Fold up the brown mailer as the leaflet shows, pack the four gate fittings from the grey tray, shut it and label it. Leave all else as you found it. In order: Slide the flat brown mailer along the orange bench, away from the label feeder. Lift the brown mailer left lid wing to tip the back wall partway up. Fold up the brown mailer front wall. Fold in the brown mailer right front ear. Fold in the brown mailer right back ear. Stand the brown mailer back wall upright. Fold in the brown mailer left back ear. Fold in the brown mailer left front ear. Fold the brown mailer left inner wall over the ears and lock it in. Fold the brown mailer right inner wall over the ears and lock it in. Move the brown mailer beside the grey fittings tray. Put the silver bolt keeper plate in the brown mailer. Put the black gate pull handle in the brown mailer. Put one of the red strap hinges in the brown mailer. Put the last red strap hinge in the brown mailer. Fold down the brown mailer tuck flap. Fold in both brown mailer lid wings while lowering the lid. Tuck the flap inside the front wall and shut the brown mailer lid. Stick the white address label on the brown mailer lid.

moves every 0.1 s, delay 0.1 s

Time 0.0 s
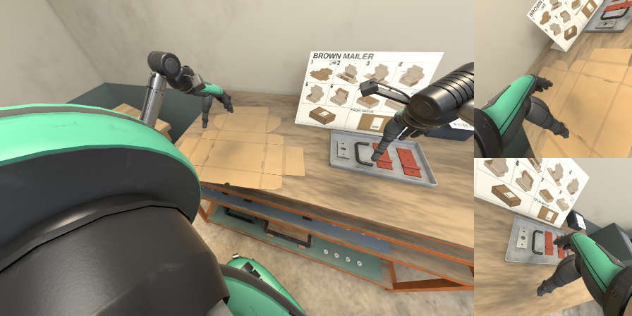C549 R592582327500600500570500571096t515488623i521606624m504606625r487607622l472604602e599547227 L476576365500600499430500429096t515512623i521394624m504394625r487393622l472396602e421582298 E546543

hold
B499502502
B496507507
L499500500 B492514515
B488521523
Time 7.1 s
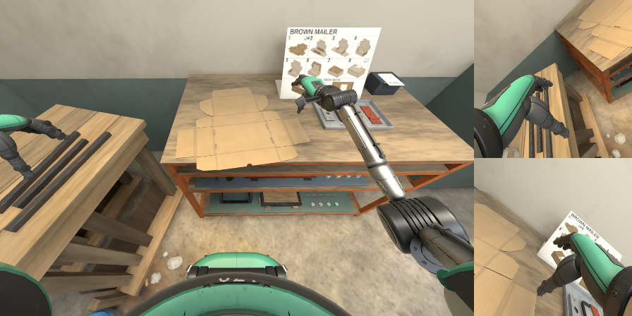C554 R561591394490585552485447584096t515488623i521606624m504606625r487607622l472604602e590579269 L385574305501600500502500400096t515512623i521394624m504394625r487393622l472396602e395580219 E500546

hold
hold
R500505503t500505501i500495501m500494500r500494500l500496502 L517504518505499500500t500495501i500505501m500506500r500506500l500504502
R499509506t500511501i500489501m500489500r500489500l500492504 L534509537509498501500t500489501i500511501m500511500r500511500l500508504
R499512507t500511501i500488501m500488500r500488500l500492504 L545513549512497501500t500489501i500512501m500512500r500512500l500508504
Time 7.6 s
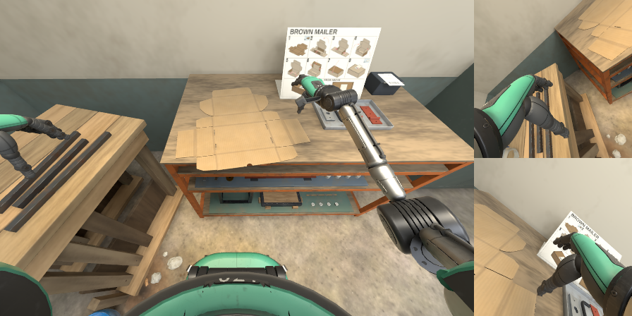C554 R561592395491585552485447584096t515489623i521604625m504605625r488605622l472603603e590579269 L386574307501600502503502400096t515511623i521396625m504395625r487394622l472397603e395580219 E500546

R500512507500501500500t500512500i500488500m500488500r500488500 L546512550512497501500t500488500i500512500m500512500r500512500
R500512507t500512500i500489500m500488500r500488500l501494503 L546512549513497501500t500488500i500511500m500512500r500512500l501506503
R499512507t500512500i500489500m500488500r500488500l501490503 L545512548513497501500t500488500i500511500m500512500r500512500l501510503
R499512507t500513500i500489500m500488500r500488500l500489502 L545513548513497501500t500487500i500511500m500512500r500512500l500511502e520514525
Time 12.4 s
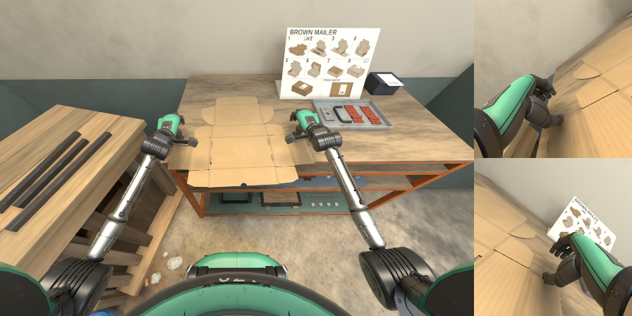C554 R560613376496585553494447585044t515515624i521575625m504575625r488576622l472577609e581595248 L442614368496585553507553415049t514487625i521423625m504423625r488423622l472421609e423596240 E500546

R475480463503499503500t500510500i500488500m500488500r500488500l500488500 L501468514494495485500t500501499
R467493449504499504500t500511500i500495500m500495500r500494500l500495500 L502480513491492479500t501489499
R462503442504499505500t500511500i500495500m500496500r500496500l500496500 L502490512490490476500t502487499
R461504442504499505500t501505499i500496499m500498499e481506441 L502491513489490475500
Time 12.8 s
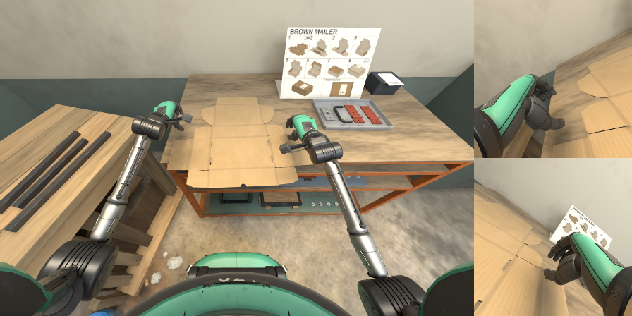C554 R550608360492582556495444582023t515525625i521563625m504563625r488563622l472565609e577598236 L443604373512589545525541412052t514490625i521423625m504423625r488423622l472421609e424594249 E500546

R461505442504499505500t500501500i500499500m500499500l500499500e489499443 L502493513489490475500t501495500
R461505442504498505500t500503500i500499500m500499500l500499500e497493445 L502492513489490475500
R461505442503498506500t501514496i500494498m500497499e499488446 L502493513489490475500e508489522
R463506445503498505500t500501500i500500501m500499500e498485451 L502493513489490475500e500486522
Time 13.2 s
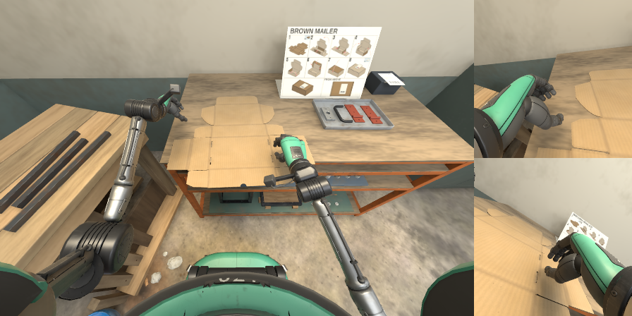C555 R535609337486578560498439579016t515530624i521561625m504561625r488562622l472564609e572599212 L445600378537586535547515413045t515483624i521423625m504423625r488423622l472421609e431592258 E500546

R469510455503499504500t500503500i500499500m500499500e494485459 L502494512489489475500e501487520
R478516469502499503500t501509497i500496498m500497499e493489471 L502496511489489475500e500488518
R488521484t500499501i500502500m500501500e495494485 L503498511489490475500e500488516
R496523494e498498495 L503501511489490476500e495488514
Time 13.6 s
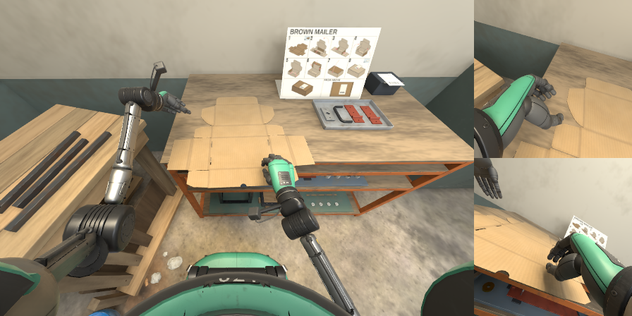C554 R524613321481575563501436577002t516540622i521556624m504559624r488562622l472563609e570593195 L447598382561573530559483421045t515483624i521423625m504423625r488423622l472421609e431587266 E500546

R500522498e500500499 L504503510490489476500e498491511
R500519498t499494502 L504506508490489476500e501493509
R500513499t499493501e500500500 L505508507490489475500e501494507
Rt499494501e502500501 L506509507490489475500e500494506
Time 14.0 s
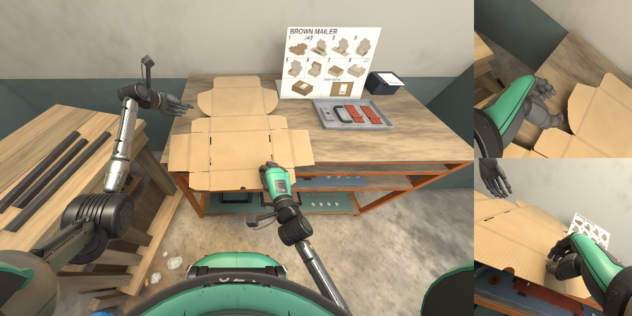C555 R524621320481575563501436577010t515536624i521561625m504561625r488562622l472563609e568593194 L449599386578553532559452435045t515483624i521423625m504423625r488423622l472421609e431583271 E500546

R501501500t500495501 L506510507489489475500e497495505
L506510505490490478500e500497504
Rt500496501 L503506503494494487500
L501501501
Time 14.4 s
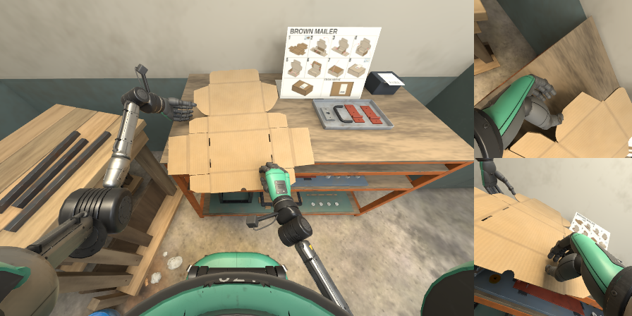C555 R524621319481576563501436577014t515532625i521561625m504561625r488562622l472563609e569593194 L452602389587531538548427451045t515483624i521423625m504423625r488423622l472421609e430581273 E500546

hold
hold
L507485490507505504500
Rt500498500 L515471482513509507500
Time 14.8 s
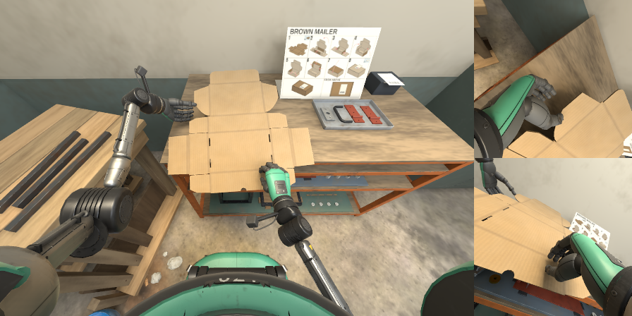C555 R524621319481576563501436577014t515532625i521561625m504561625r488562622l472563609e569593194 L452602389587530539547426451045t515483624i521423625m504423625r488423622l472421609e431581273 E500546

L522473486512509507500
R500499500t500499500 L525485498506505504500
R500496501 L527495509502502501500e505495508
R500490502t500501500 L526499512e502492510
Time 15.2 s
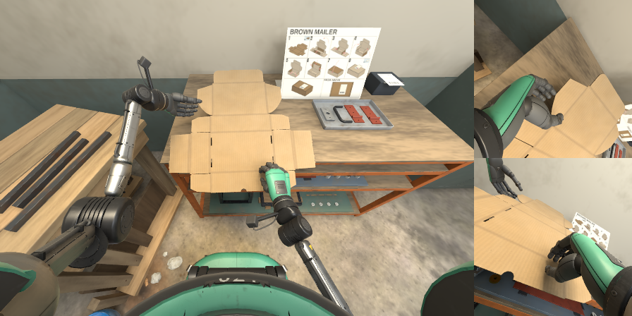C554 R524621320481576563501436577015t515531625i521561625m504561625r488562622l472563609e569593194 L461593385588532534547438437045t515483624i521423625m504423625r488423622l472421609e431584270 E500546

R499482504t500502500 L516500508e499494507
R497478508 L507499502
R492479517500499501500t500502500
R487484527
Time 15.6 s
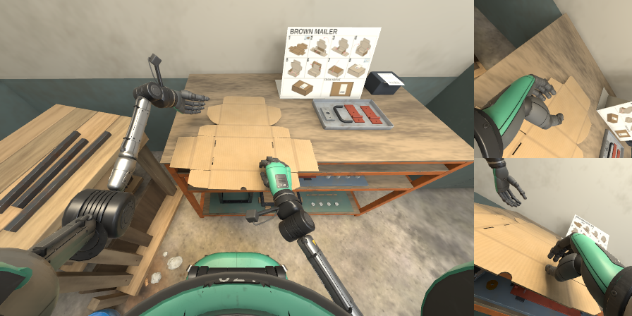C554 R523614322481576563501436577013t515533624i521561625m504561625r488562622l472563609e573594197 L466593388588532534547438437045t515483624i521423625m504423625r488423622l472421609e431582272 E500546

R483487536501499500500
R480489540501499500500
R480492539501498501500t500499500
R482495535
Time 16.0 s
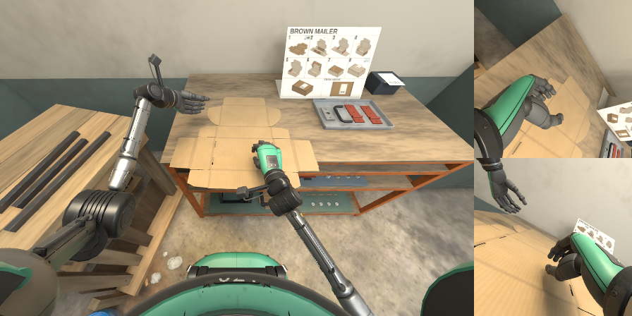C555 R516609336479575563500436577012t515533624i521561625m504561625r488562622l472563609e572599213 L467593388588532534547438437045t515483624i521423625m504423625r488423622l472421609e431582272 E500546

R489507523e497502527
R494517511e503500514
R499522500
R500521496
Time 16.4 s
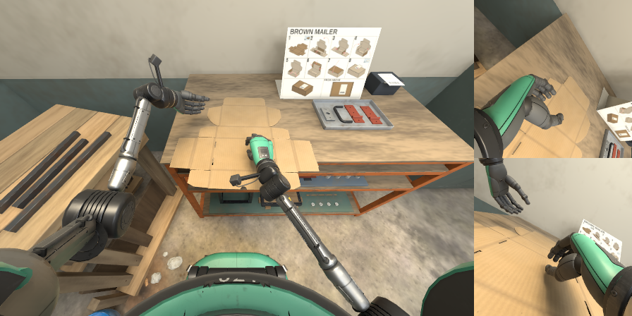C555 R511613344478575563499436576013t515532624i521561625m504561625r488562622l472563609e570600224 L466593388588532534547438437045t515483624i521423625m504423625r488423622l472421609e431582272 E500546

R501519493e499500492
R501521493e504499495
R501517496t499489503
R500513499t498482505 L500501502
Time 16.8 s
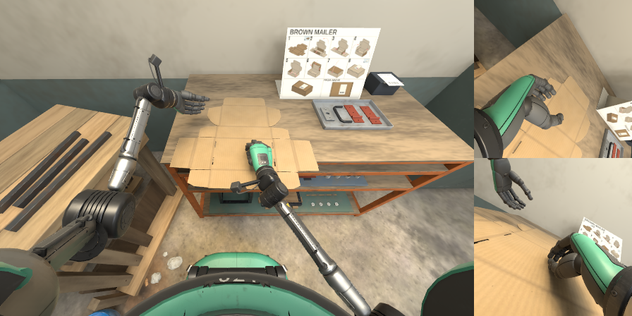C554 R512618342477574564500435576000t517548619i521561625m504561625r488562622l472563609e570600223 L466593388588532534547438437045t515483624i521423625m504423625r488423622l472421609e431582273 E500546

Rt497476507
Rt497472508
Rt496469508
Rt496465508
Rt496463508
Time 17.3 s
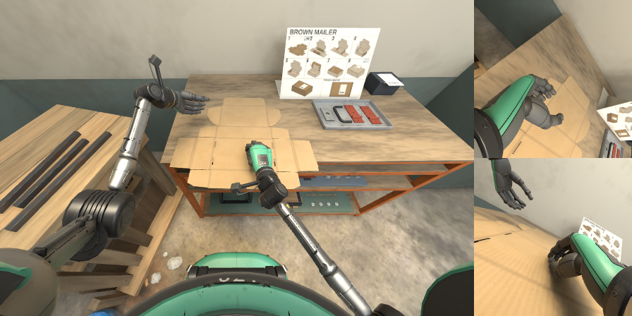C554 R511618342477574564500434575000t517549619i521561625m504561625r488562622l472563609e571600223 L466593388588532534547438437045t515483624i521423625m504423625r488423622l472421609e431582273 E500546

Rt496460507 L499501503
R500512500498500499500t496457506
Rt496455505
Rt496454505
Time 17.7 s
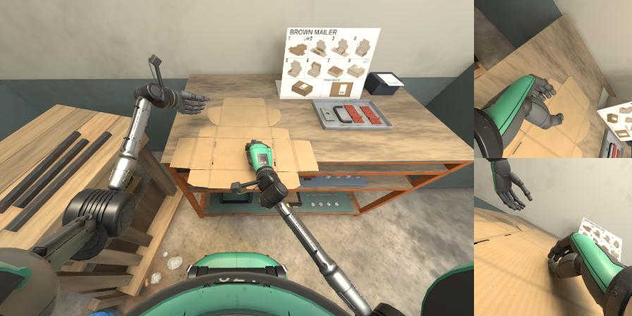C554 R511618342477573564500434575000t516546620i521561625m504561625r488562622l472563609e571600223 L466593388588532534547438437045t515483624i521423625m504423625r488423622l472421609e431582273 E500546

Rt497454504
R501515498t497454504
L504511507497499498500
L512528517492497496500e504487514
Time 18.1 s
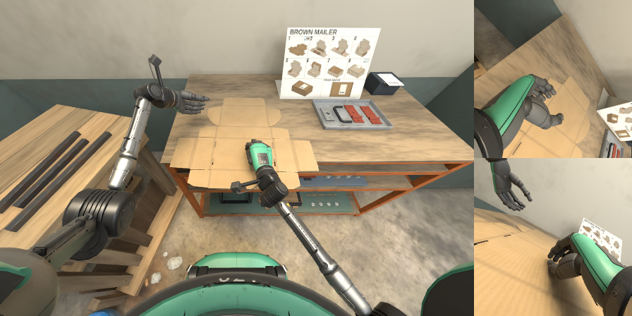C554 R512617343477573564500434575002t516544621i521561625m504561625r488562622l472563609e571600223 L466593389588532534547438437045t515483624i521423625m504423625r488423622l472421609e431582273 E500546

Rt497454504 L518542525489496494500e506477524
L516546528488495494500e515470530
L513529520490496496500e518474524
L509497508
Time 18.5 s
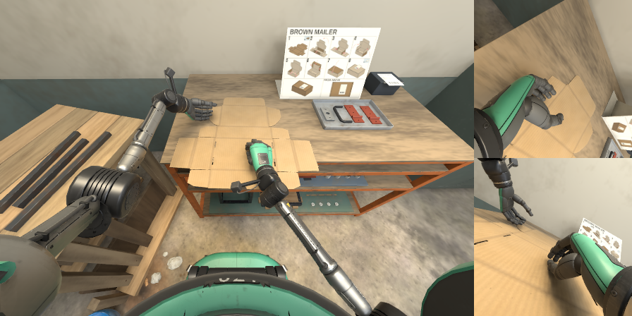C554 R512617343477573564500434575003t517544621i521561625m504561625r488562622l472563609e571600223 L472608397589529534544426449045t515483624i521423625m504423625r488423622l473422609e435574281 E500546

Rt498455504 L505475496502504502500
L501461486511511505500
L500460477517517507500
L499463471520520507500
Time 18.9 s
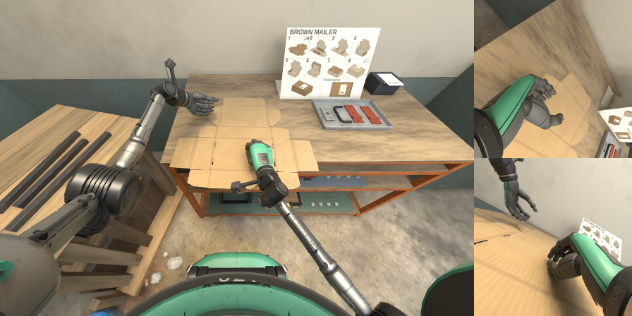C554 R512617343477573564500434575002t517544620i521561625m504561625r488562622l472563609e571600223 L474598394591531529542431441045t515483624i521423625m504423625r488423622l473421609e434573282 E500546

L498468467521521507500
L497472464521521506500
Rt497455505 L496477459522520505500
L496481454523519504500
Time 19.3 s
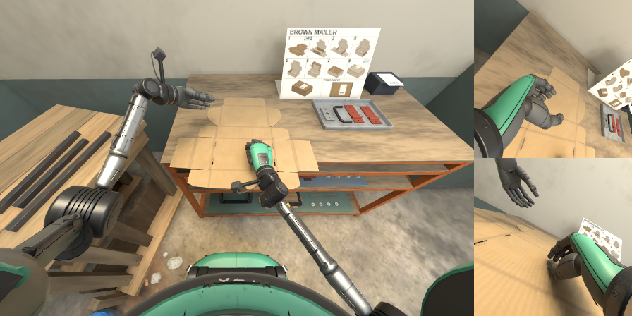C554 R512617343477573564500434575003t517543620i521561625m504561625r488562622l472563609e571600223 L474585380593535513528456415045t515483624i521423625m504423625r488423622l473421609e425580273 E500546

L496488449524517504500
L497494446524516503500
L496502445524514503500
L496509446524514503500
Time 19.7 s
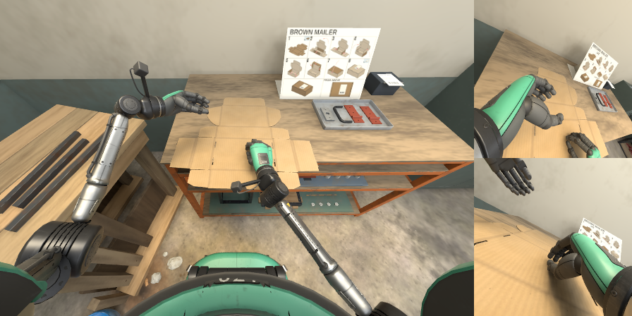C554 R512617343477573564500434575003t517543621i521561625m504561625r488562622l472563609e571600223 L473581359592538504509487401045t515483624i521423625m504423625r488423622l473421609e417587257 E500546

L496518447524514502500
L495525450524514502500
L495523462519511501500
L497513481
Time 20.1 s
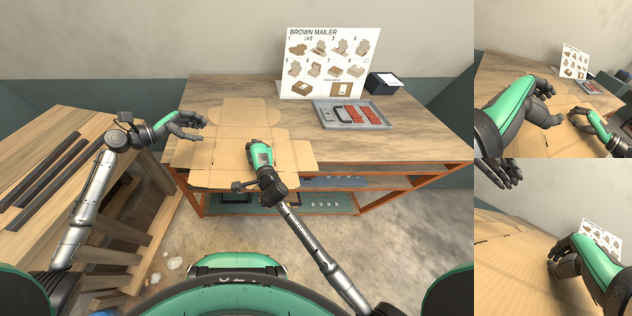C554 R512617343477573564500434575003t517543621i521561625m504561625r488562622l472563609e571600223 L471588338591542501492520402045t515483624i521423625m504423625r488423622l473421609e414593236 E500546

hold
L500501501500501500500
hold
hold
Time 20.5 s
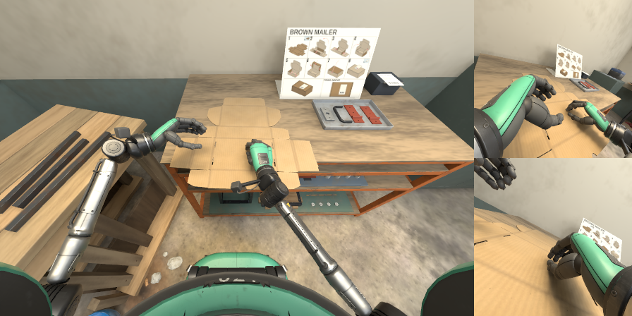C554 R512617343477573564500434575003t517543621i521561625m504561625r488562622l472563609e571600223 L471590335591542500488525404045t515483624i521423625m504423625r488423622l473421609e415594231 E500546

R503498491 L493497523490495499500
R506482482498502499500 L486493544481490498500
R514480467498504499500 L481489557476487497500
R521489454499506500500t496473499e511489452 L481489556476487497500
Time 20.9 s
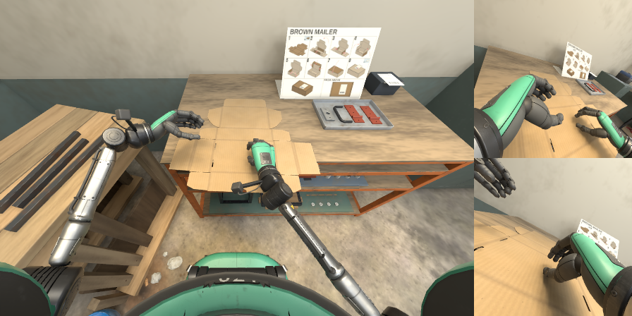C555 R513612338479574564501435576027t516519626i521561625m504561625r488562622l472563609e574600221 L467588345592540500496509401045t515483624i521423625m504423625r488423622l473421609e413592237 E500546

R525495446499507500500t497487499 L481488555476487497500
R523498449500507500500t497497499 L482490553475486498500
R515506465t499509501 L484496550476485497500
R508515482500502499500t500519500 L488504544477484496500
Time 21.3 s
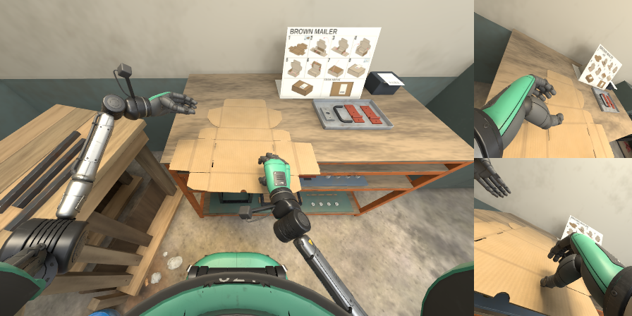C554 R523610319484574565507435576042t513504626i521561625m504561625r488562622l472563609e577594201 L460583367593536504513476404045t515483624i521423625m504423625r488423622l473421609e412584257 E500546

R503520494t501524499 L494515536479483495500
R502520498t501522498 L499523529480482495500
R500519498t501517497e494500497 L502528524480481495500
R500517498t501511498 L502528523480480495500
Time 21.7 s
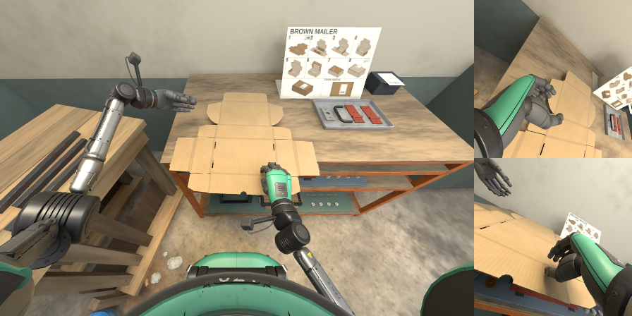C555 R524617316485575565507435576015t515531625i521561625m504561625r488562622l472563609e574591193 L458589381594531515530448420045t515483624i521423625m504423625r488423622l473421609e416578269 E500546

R500511499 L503528523481480495500
L502526522482482495500
Rt500499500 L502517514488488496500
Rt500497500
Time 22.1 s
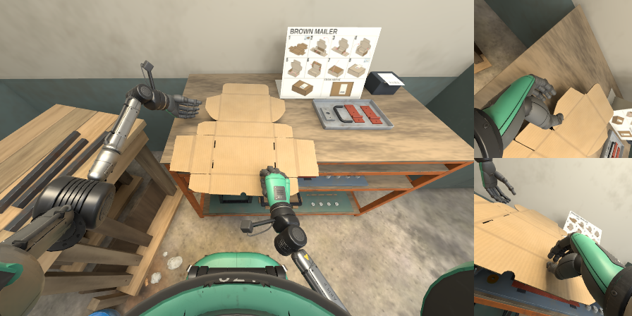C555 R524620315485575565507435576006t516540623i521561625m504561625r488562622l472563609e573591193 L458600390590530531542428446045t515483624i521423625m504423625r488423622l473421609e422575275 E500546

Rt500495501
Rt499494501
Rt499493502 L500501500
Rt499493502
